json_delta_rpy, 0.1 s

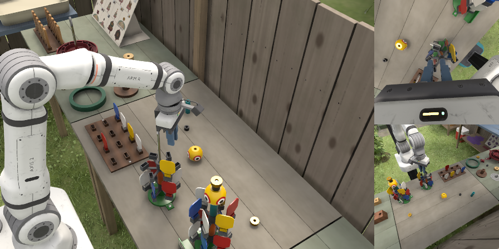R 498 31 1131, 2 -4 -100, -80 -60 1, 15. Base. Camera 98 -665 1939, 40 61 -68, 84 -54 1

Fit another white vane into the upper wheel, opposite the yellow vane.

{"arm": {"position": {"x": 9.7, "y": 20.7, "z": -2.3}, "rotation": {"roll": -1.1, "pitch": -0.6, "yaw": -2.4}}}
